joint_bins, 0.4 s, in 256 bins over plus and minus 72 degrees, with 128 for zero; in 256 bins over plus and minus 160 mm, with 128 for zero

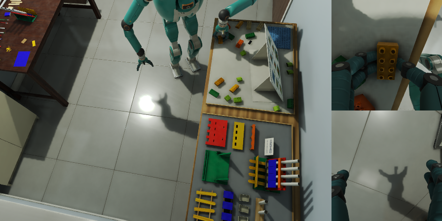R joints 8 44 -59 59 -150 18 132, 73 -418 340, 0 -1 -100, 1 100 -1, 126, tips 0 -75 146, 12 74 147, -12 74 147. L joints 79 63 -66 125 -104 87 -33, 391 166 806, 0 0 -100, -38 -93 0, 26, tips 0 22 145, 12 -21 146, -12 -21 146. Torso joints 425. Base. Camera 1468 -487 2304, -41 5 -91, 33 94 -10

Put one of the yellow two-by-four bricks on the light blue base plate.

128 128 128 128 128 128 128 255 128 128 128 128 128 128 128 128 128 130 129 130 129 131 130 128 20 128 125 125 128 131 126 128 131 126 128 128 128 128
